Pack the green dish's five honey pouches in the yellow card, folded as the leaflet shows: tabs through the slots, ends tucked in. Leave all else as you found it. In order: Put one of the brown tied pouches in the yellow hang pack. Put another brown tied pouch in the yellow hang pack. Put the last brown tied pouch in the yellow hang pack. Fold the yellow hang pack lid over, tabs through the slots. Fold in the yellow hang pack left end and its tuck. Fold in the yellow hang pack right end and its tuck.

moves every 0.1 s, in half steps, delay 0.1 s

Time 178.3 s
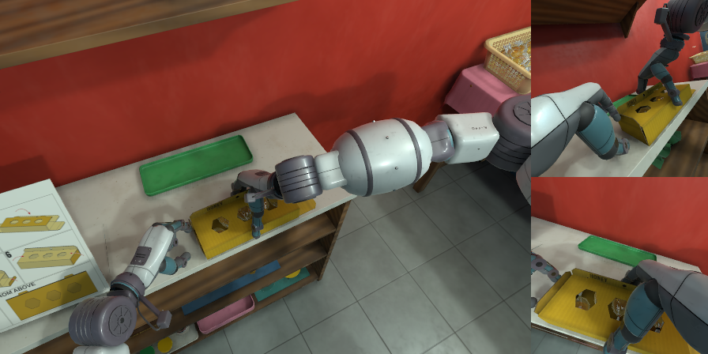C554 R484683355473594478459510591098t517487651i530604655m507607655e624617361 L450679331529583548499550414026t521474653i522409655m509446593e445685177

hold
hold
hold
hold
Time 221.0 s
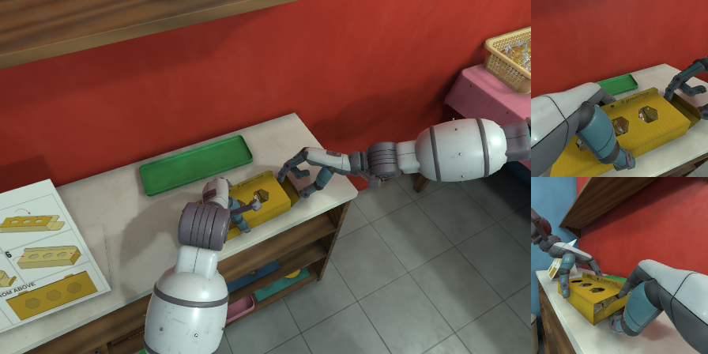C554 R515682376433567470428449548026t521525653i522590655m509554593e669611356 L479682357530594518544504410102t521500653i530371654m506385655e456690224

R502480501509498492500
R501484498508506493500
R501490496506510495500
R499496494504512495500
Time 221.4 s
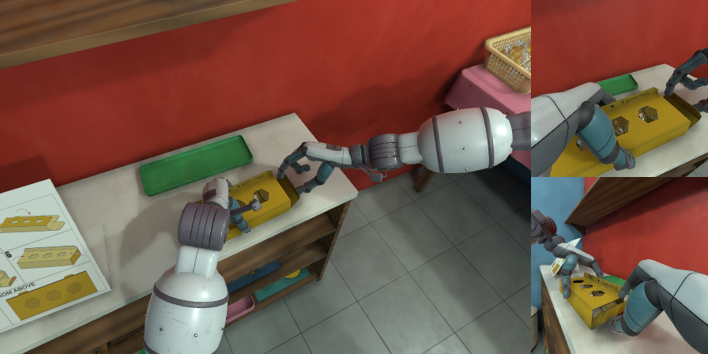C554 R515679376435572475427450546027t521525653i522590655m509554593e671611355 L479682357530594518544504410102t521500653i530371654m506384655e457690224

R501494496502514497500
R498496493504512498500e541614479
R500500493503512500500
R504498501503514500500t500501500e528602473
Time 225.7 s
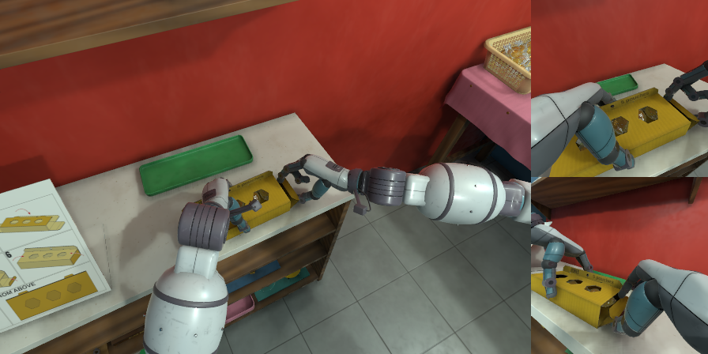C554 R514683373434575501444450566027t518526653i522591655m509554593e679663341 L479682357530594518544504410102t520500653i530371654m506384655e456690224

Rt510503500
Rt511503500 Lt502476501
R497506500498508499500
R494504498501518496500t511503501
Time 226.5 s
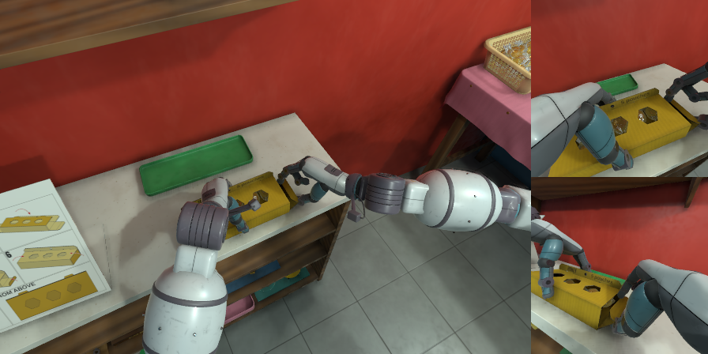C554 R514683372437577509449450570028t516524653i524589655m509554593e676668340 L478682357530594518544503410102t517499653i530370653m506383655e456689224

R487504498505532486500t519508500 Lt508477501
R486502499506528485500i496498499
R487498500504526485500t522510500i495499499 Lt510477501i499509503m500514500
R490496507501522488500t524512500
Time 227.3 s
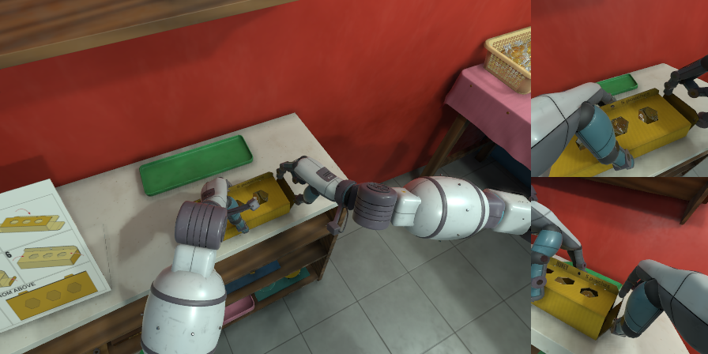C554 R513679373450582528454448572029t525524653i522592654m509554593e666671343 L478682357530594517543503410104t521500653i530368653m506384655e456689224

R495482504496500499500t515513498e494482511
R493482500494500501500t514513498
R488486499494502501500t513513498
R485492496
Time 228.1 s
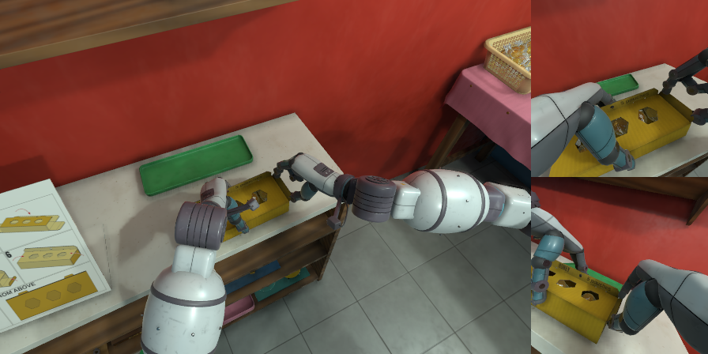C554 R510677372450583524450449570025t525526654i522590655m509554593e665668344 L478682357530594518544503410104t520502653i528369653m505386655e456689224

Rt509511498
R494496498497504500500t508511498
Rt508510498
Rt508510498i496497498
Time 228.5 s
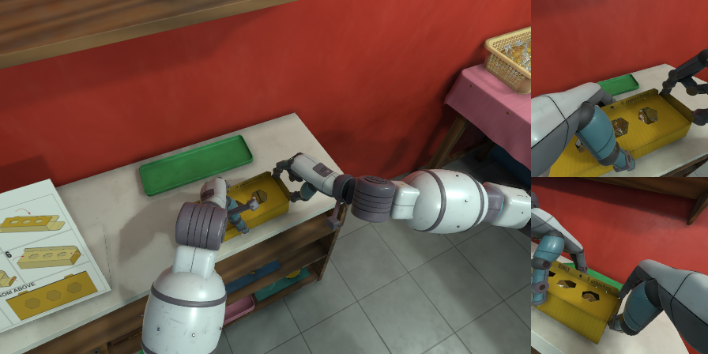C554 R510677372450583524450450571025t524527653i522590655m509554593e665668345 L478682357530594518544504410104t520502653i528369653m505386655e456689224

Rt508510498
Rt507510498
hold
hold
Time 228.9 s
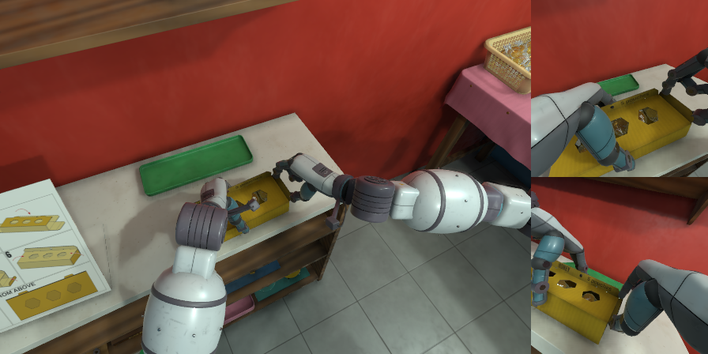C554 R510677372451584524450450571025t523527653i522590654m509554593e665668345 L478682357530594519544504410104t520502653i528369653m505386655e456690224

Rt507509499
Rt507508499
R496496499498502503500i496497500
R503494500493502510500
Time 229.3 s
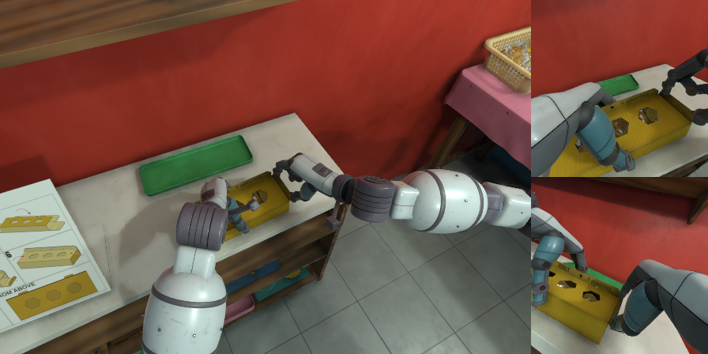C554 R510677372451584524450450571025t522527653i522590654m509554593e664668345 L478682357530594519544504410104t521502653i529369653m505386655e456690224

R508494499491504516500
R511494498490506517500t507507499i496498499
R512494501490510517500
R510496503492514514500t507506500
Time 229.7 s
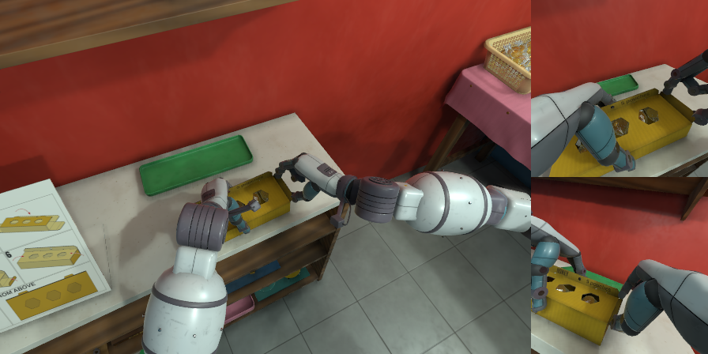C554 R512676372444580520456450575024t522528653i522590655m509554593e669671342 L479682357530594519544504410104t521503653i529370653m506387655e456690224

R509498504494520511500t507505500
R508502503497524508500e483530490 Lt504472501i499508502m500506500
R506506502496528505500i497499499e472532491
R504510501499528502500t505502500i499501500
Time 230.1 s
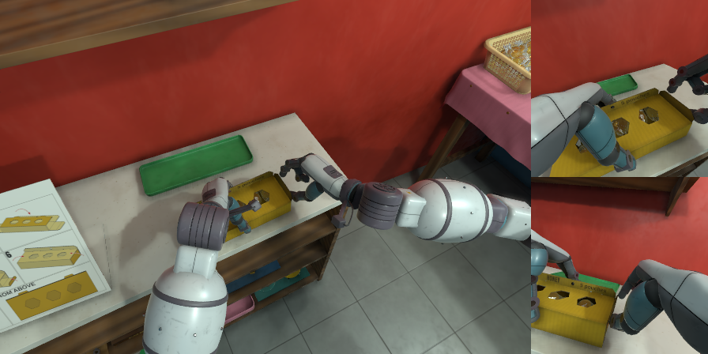C554 R514676373441577524467450580022t524529653i522589655m509554593e668675339 L479682357530594518544504410104t522503653i529370653m506387655e456690224

R500510500499526502500t503500500i500501500
R500508500500516500500t502499500i500501500
Rt501497500
Rt500495500
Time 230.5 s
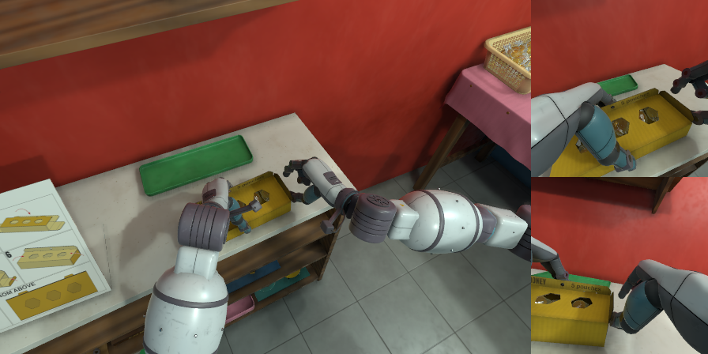C554 R515678373444577532481451585020t525532653i522590654m509554593e663681338 L479682357529594519544504410104t522503653i529370653m506387655e456690224

Rt499495500 Lt502472501
R498502499500498500500t498494500
R498508499501486496500
R498512499502474494500t499496501
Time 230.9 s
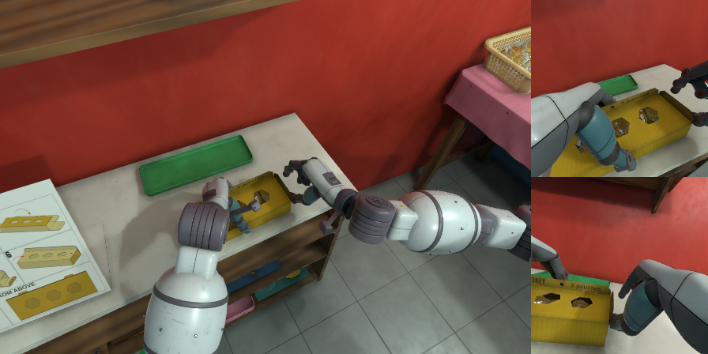C554 R515678373444577532480450585023t524528653i522590654m509554593e662681338 L479682357529594519544504410104t522503653i529370653m506387655e456690224

R499510502504460491500t499497501e551446516
R498506503504452491500t499498501e554430521
R498500506504452491500t499499500
R498498506504452491500t499501500
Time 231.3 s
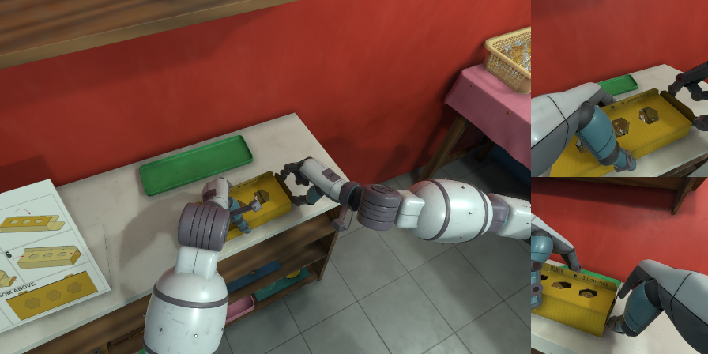C554 R514681372443580521457450575028t522524654i522590654m509554593e671672341 L479682357529594519544504410104t522503653i529370653m506387655e456690224

R498494509506454492500
R497492508506456492500t500502500
R494490505505458496500e510410530
R492490501504462498500i500501501
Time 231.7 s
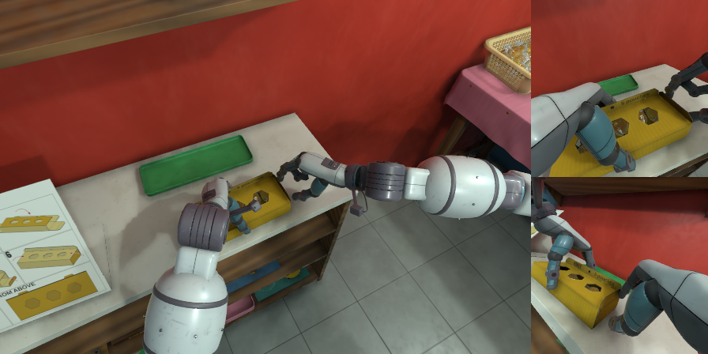C554 R514680373445583507433450555026t522525654i522589654m509554593e677656345 L478682357529594519544504410104t520503653i529371654m505387655e456690223

R490490500500470500500i500503501
R491492498499478502500
R490498497i499505501
R488506496498494499500i499506501
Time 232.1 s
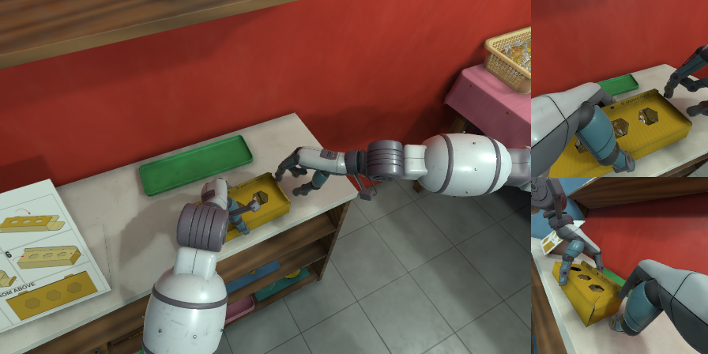C554 R513678374444583496423449538025t522526654i522587654m509554593e677640350 L478682356529594519545504411104t520503653i528371654m505387655e456690223

R488510493
R486514492i499508501
R487516490
R487518490i499510501
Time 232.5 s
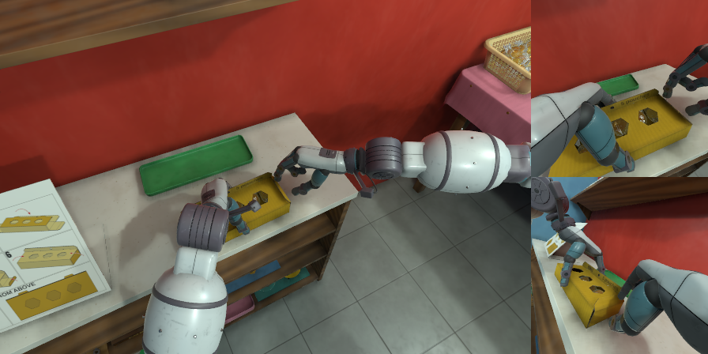C554 R513678374444583496422450538024t522526654i522586654m509554593e676640351 L478682357529594519545504411104t519503653i528371654m505387655e456690224

R486518492500498497500 L508508503500502500500
R486518492i499510501
Ri499511501
hold
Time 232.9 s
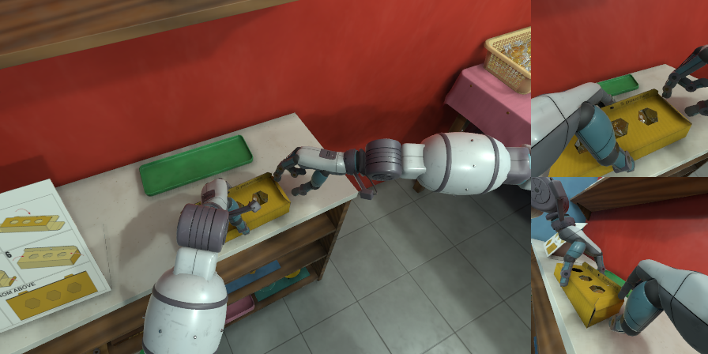C554 R513678374443582497423449538025t522526654i522587654m509554593e676641350 L478682356529594519545504411104t519503653i528371653m505387655e456690223

Ri499511501
Ri499512502 Lt506471501i502507502
R489514494498498496500
R494510495497500498500
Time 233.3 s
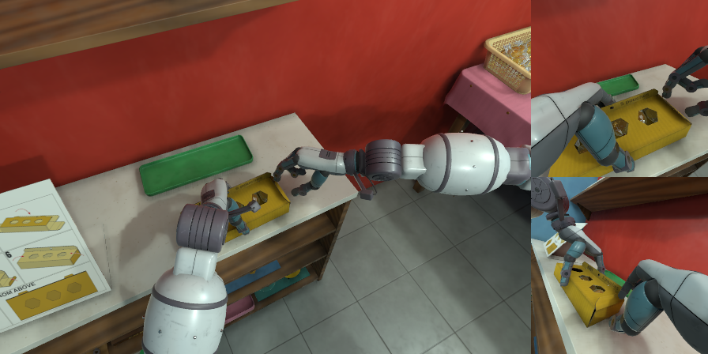C554 R513678374443582497423449538026t522526654i522590655m509554593e676641350 L478682356529594519545504411104t519503653i528371653m505387655e456690223

R500506497496502499500i499511501
R503502500493506500500
R509500502492514501500i499507500 L508508503
R512500501489524504500
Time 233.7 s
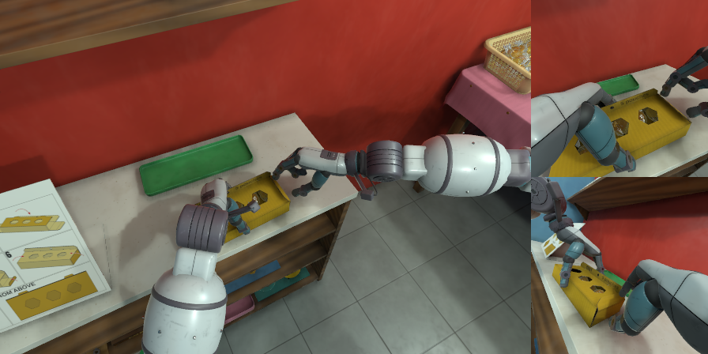C554 R513678374443582496424449541030t522526653i521597656m509554593e678643349 L478682357530593519545504411104t522503653i529371654m506387655e456690223

R517502500487532508500
R516504502486536512500 Lt501471501m499505499
R516504502489538512500i501498500
R513504502492536511500i501496500
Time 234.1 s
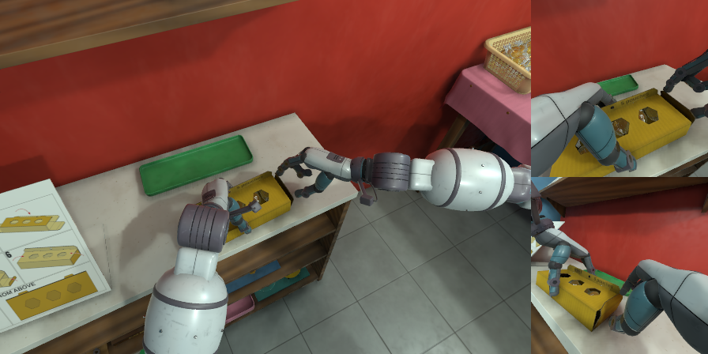C554 R516678374438579500437450560031t522526653i520601656m509554593e681657344 L479682357530594519544505410104t523504653i529371654m506388655e456690223

R510502503494528508500i501495500
Ri501492499
Ri501492499
hold
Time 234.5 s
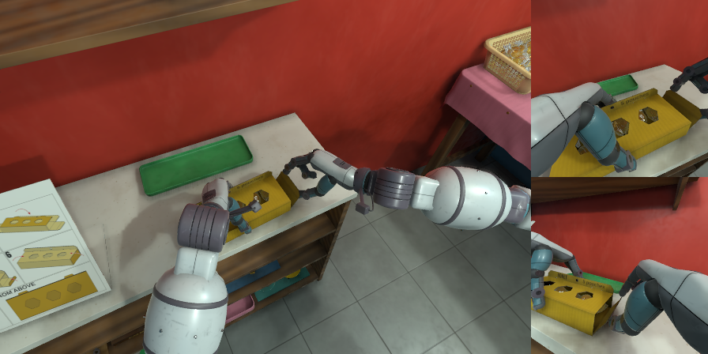C554 R518678375435575508452451573028t522526653i522593655m509554593e680668338 L479682357530594519544504410104t522504653i529371654m505388654e457690223

R500502500i500498500
Re503496500
Lt500471501m500505500
hold
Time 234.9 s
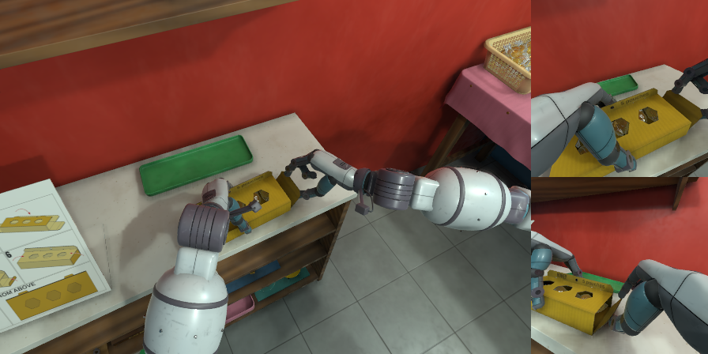C554 R518678375435575508452451573026t522526654i522590655m509554593e680668338 L479682357530594519544504410104t522504653i529371654m505388654e457690223

R499502502498494503500
R496498502493484510500
R494496501489478514500
R493496500490476517500
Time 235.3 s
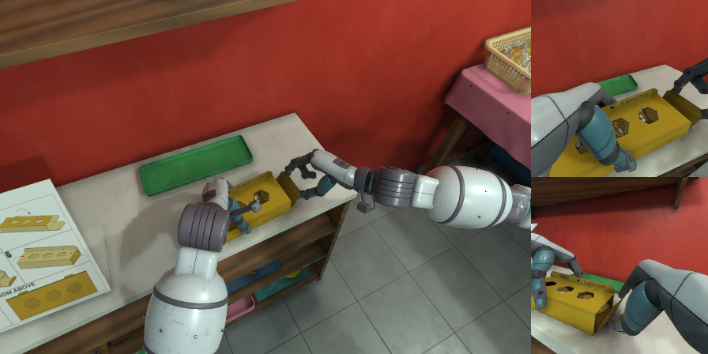C554 R518678374431573501449451571026t522526654i522590655m509554593e682665339 L479682357530594519544504410104t522504653i529371654m505388655e457690223

R490498500488476516500
R489498502489478514500
R493498502492484511500
R497502500495492506500 Lt499471501
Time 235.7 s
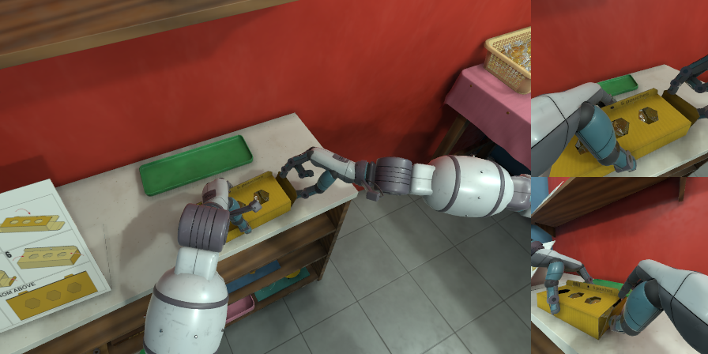C554 R515677373425565485443450566026t522526654i522590655m509554593e683657342 L479682357530594519544504410104t522504653i529371654m505388655e457690223

hold
hold
hold
R498500499500510500500e500534487
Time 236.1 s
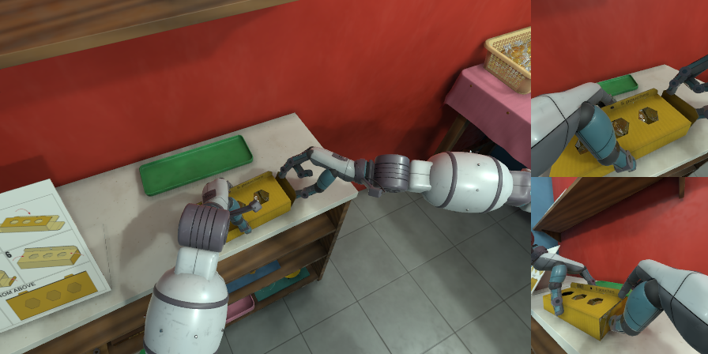C554 R515677373425563482443450565026t522526653i522590655m509554593e683656343 L479682357530594519544504411104t522504653i529371654m505388655e457690223

R501500498500522500500e499568472
R503504500500522500500
R503506502500514500500e495550476
R502508501
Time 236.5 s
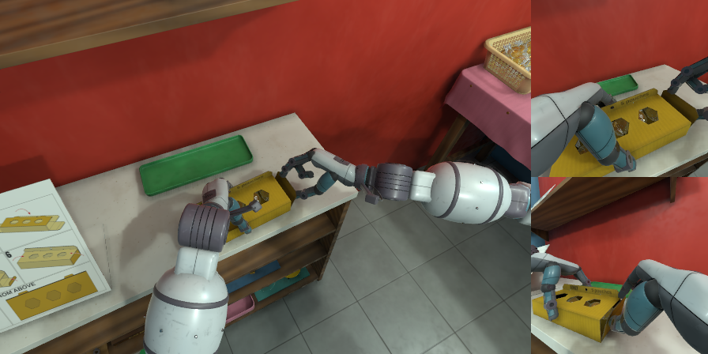C554 R516677374423563491451450572026t521526653i522590655m509554593e683667338 L479682357530593519544504411104t522503653i529371654m505387655e457690224

R498510499
R498510499
Rt500500499
hold
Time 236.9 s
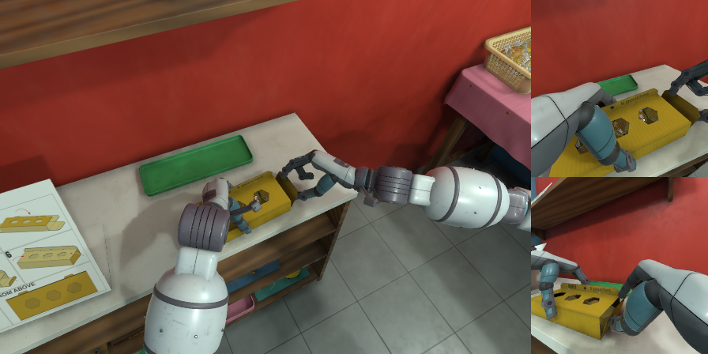C554 R516679373423563492452450572026t521526653i522590655m509554593e683669337 L479682357530594519545504411104t522503653i529371654m505387655e457690224

R499500502
hold
hold
hold
R500492500504504495500t500500501
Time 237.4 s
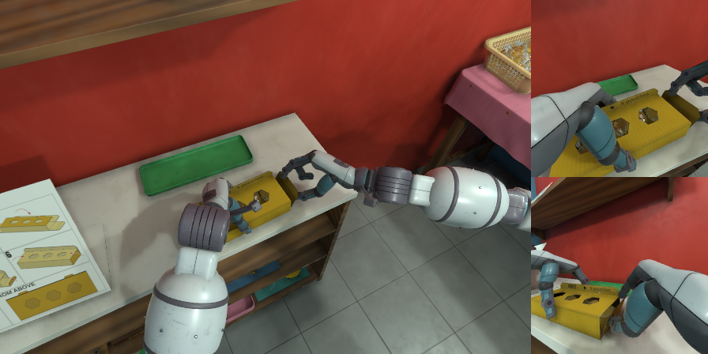C554 R516679373423563492452450572026t521525653i522590655m509554593e683669337 L479682357530594519545504411104t522503653i529371654m505387655e457690224

R498486499506508489500
R496482495508516486500
R495488494509524484500 Lt498471501m501506500
R492492491509532482500t501501500
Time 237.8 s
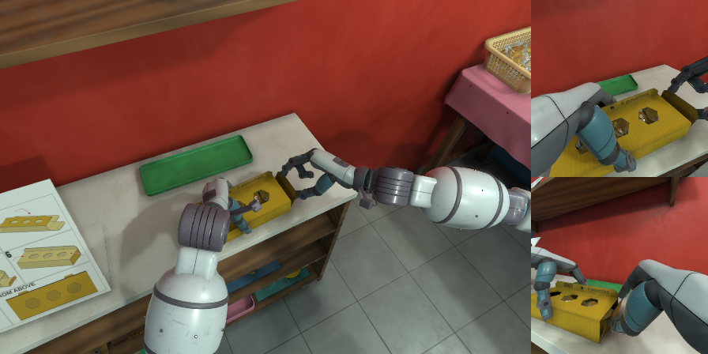C554 R515676373429570503455450574027t521525654i522590655m509554593e679672337 L479682357530594519545504411104t522503653i529371654m506387655e457690224

R490494490510538480500
R490500490510532480500
R490504493511522478500
R492506497510502480500
